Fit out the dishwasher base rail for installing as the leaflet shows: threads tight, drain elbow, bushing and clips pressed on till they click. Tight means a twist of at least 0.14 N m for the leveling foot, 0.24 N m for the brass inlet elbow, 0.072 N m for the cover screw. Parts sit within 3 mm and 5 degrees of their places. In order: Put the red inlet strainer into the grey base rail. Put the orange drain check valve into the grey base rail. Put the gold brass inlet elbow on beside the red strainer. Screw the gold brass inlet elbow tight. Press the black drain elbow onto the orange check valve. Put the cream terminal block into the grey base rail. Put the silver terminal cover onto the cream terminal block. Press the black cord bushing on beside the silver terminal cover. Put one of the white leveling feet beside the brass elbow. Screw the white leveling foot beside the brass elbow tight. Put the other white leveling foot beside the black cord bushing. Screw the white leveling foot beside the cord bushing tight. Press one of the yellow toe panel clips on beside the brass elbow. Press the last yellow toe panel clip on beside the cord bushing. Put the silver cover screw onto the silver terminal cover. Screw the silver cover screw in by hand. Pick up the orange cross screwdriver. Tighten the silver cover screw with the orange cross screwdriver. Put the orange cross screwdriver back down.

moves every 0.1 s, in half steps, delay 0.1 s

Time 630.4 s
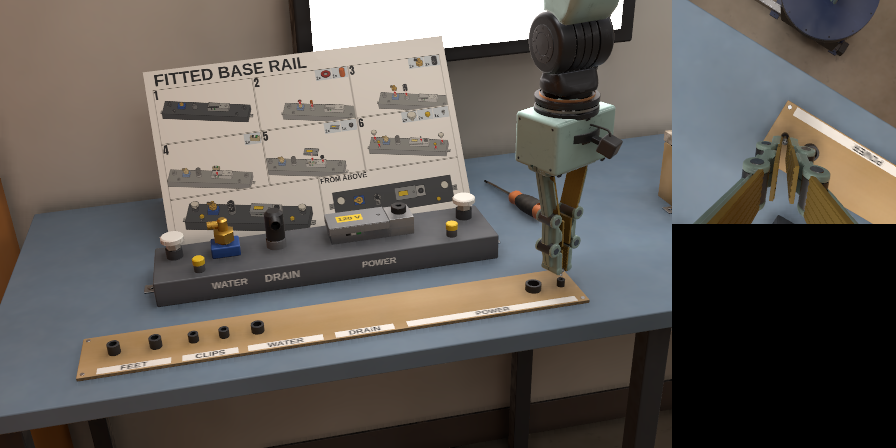C526 R576656525500600501416501445007e590464479

R433446532498422500500
R426468537498412500500
R424486538500408500500
R424490536500406502500
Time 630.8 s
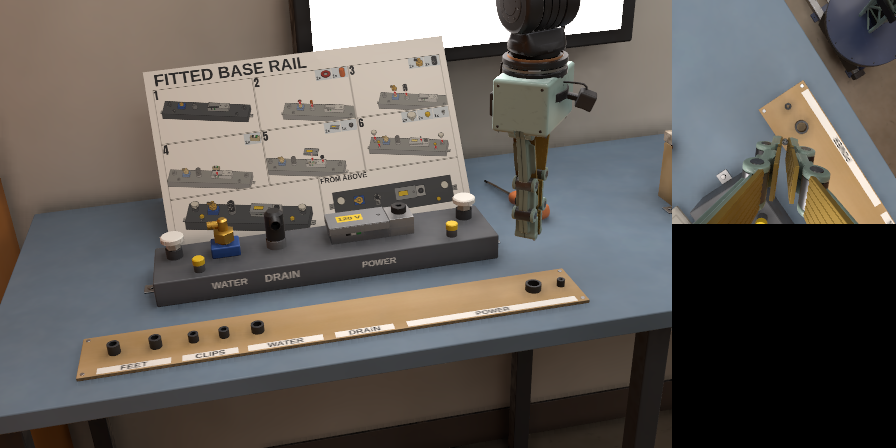C526 R564645531501600500455500411007e585460473

R424490536501408504500
R424492536501408504500
R426492537502410502500
R428490537502412502500
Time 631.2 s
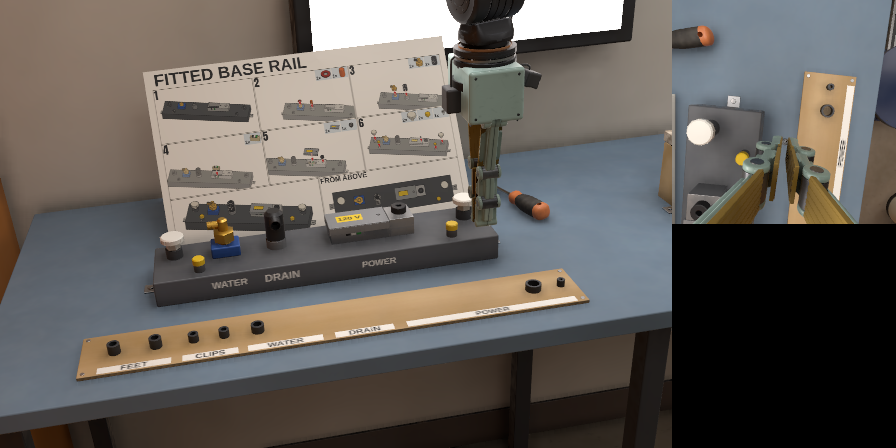C526 R548642539501600499522499402007e577464474

R429492535502412502500
R429492535501412504500
R429492533501412504500
R429492533502412502500
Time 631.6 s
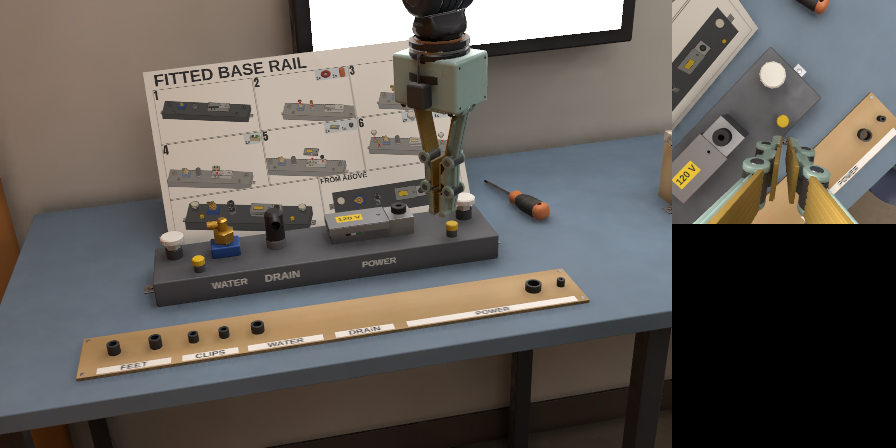C526 R532640546501600500577499436007e569469476

R427494535502412502500
R429494533502416502500
R435498533502422502500
R449504526501438504500
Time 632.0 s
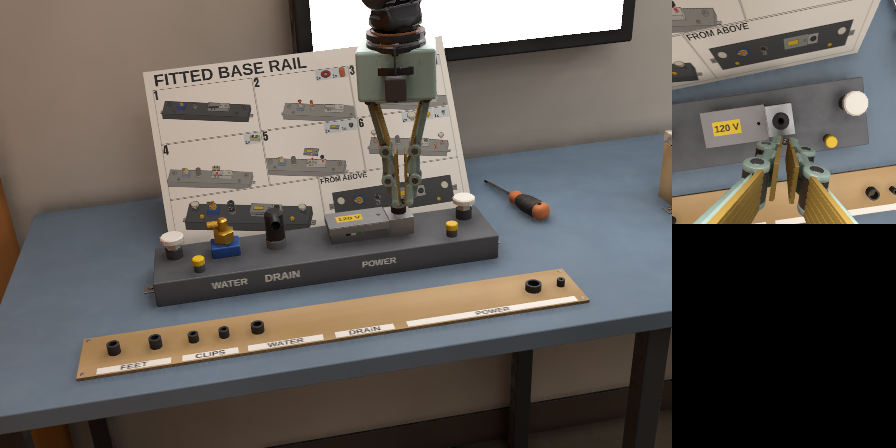C526 R517639554501600499600499496007e561475478

R468510515502458502500
R486508509502478502500
R495502503
R500500500502500502500
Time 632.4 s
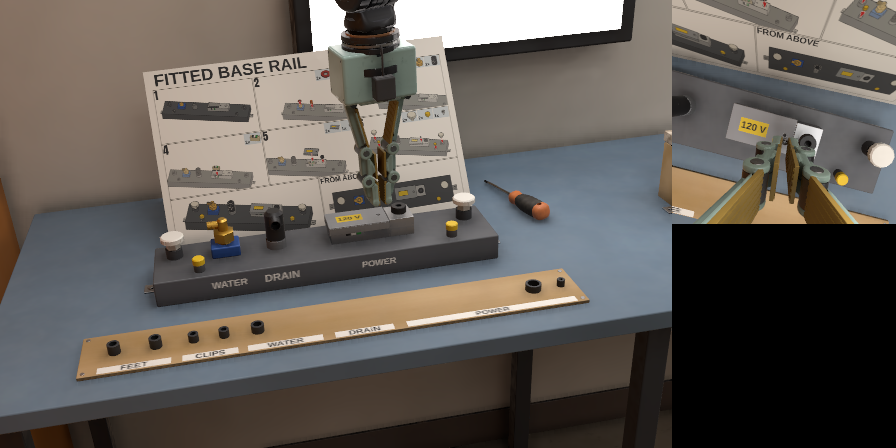C526 R509640557501600499596499530007e557480480

hold
hold
R502510500
R502522500
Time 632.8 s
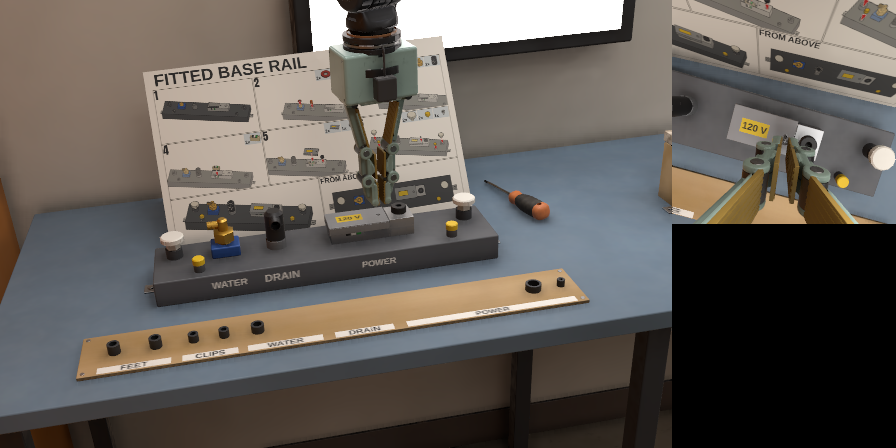C526 R509640557500600500596500530007e557480480

R500526500
R500522500
R500514500
R500512500
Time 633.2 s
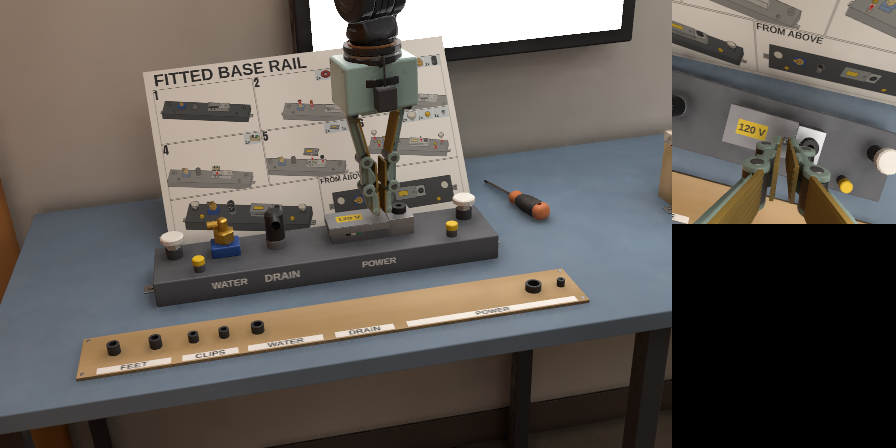C526 R509644557500600500596500530007e556482482

R500508498
hold
hold
R498500500500532500500
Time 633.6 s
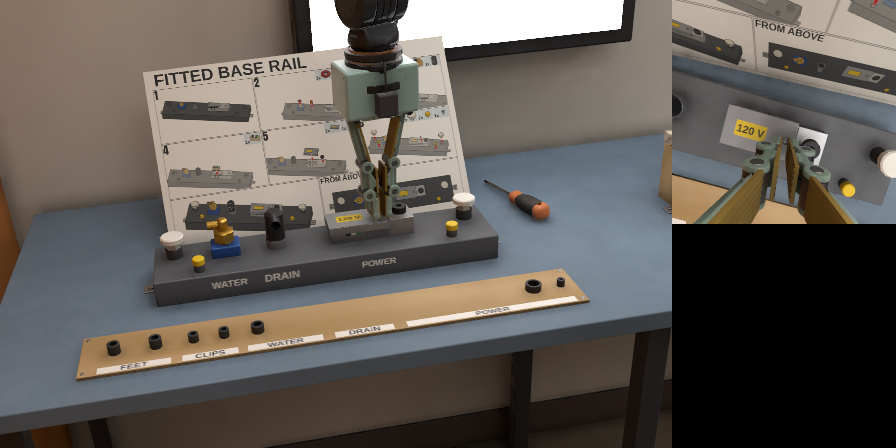C526 R509646557500600500596500530007e556483482

R494500499500566500500
R494500501500580500500
R494500501500578502500
R494500501500578502500
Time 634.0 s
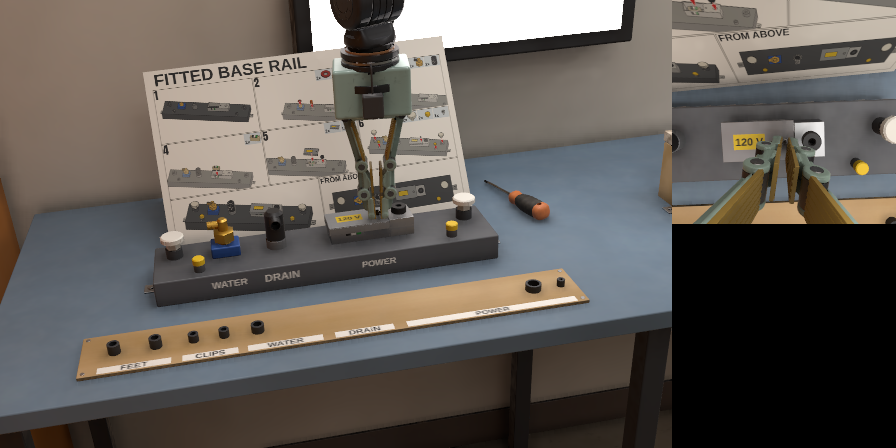C526 R508646557501600500600499491007e555483482

R495500503500578502500
R495500503500578500500
R497502503502578502500
R497502503502580500500
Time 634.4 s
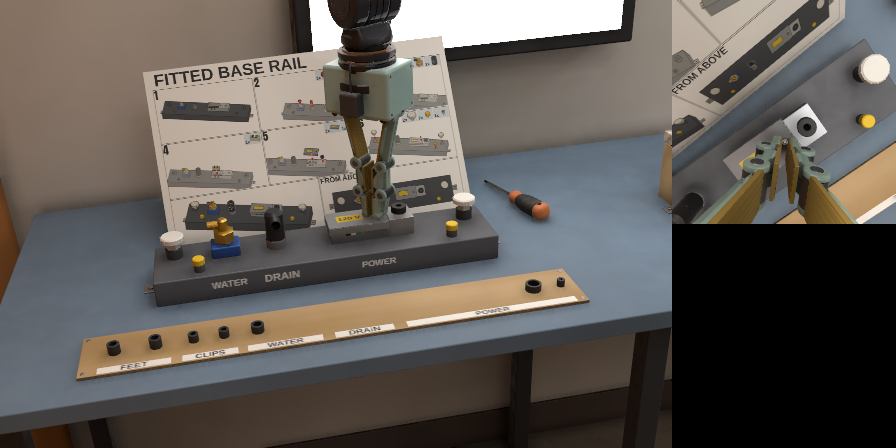C526 R507646558500600500578500438007e555484482

R497500505500580500500
R499500506500578500500
R499500506500578502500
R501500504502578500500
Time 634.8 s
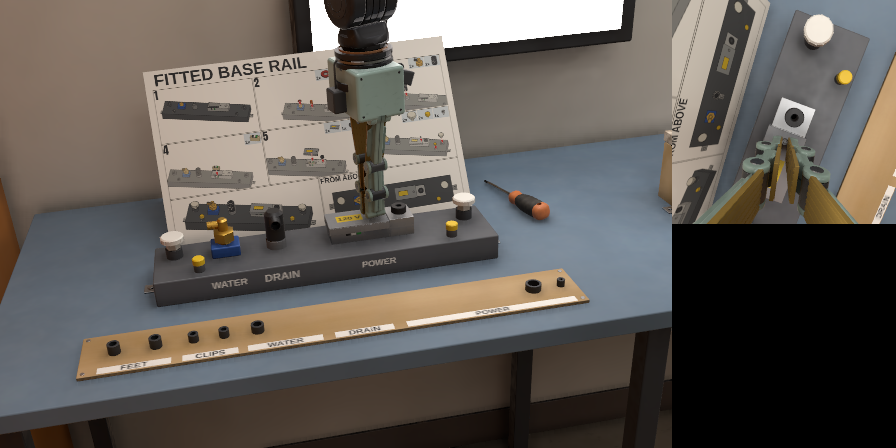C526 R506646559501600500530499405007e554485483

R501502504500580500500
R503502505502580500500
R503502505500578500500
R503502503500578500500
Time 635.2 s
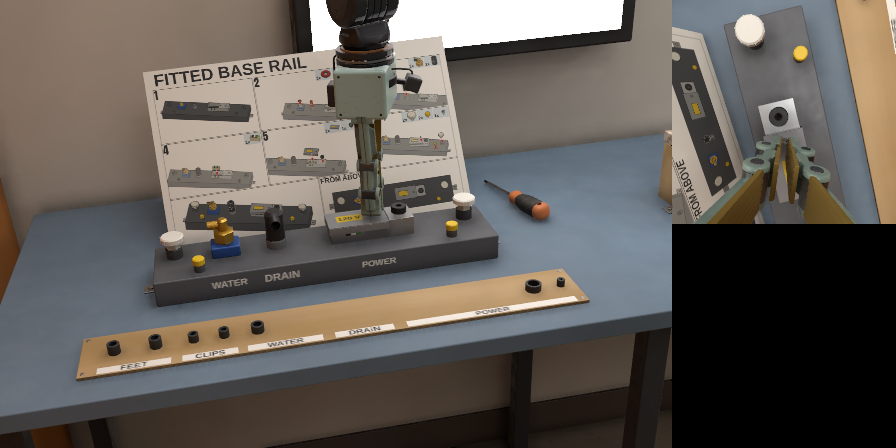C526 R506646560500600500472500404007e555485484

R505502503500578498500
R505502503500580500500
R506502501500580500500
R506502501500578500500
